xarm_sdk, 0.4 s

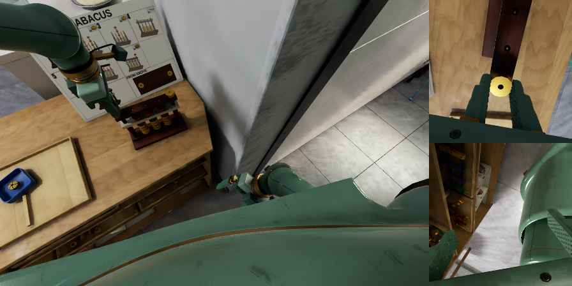R 238 -107 676, 9 56 -82, -63 -61 -48, 110. L 508 176 922, 0 0 -100, -99 -16 0, 24. Camera 139 -16 1323, 44 -11 -89, -25 -97 0
right.set_servo_cartesian([237.9, -107.1, 676.5, -149.6, 17.5, -35.9])
right.set_gripper_position(850)
left.set_servo_cartesian([508.3, 175.9, 922.4, 179.9, -0.2, -80.6])
left.set_gripper_position(186)

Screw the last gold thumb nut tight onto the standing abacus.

right.set_servo_cartesian([237.8, -107.1, 676.5, -149.6, 17.5, -36.0])
left.set_servo_cartesian([508.7, 175.9, 916.5, 179.9, -0.2, -82.6])
left.set_gripper_position(2)
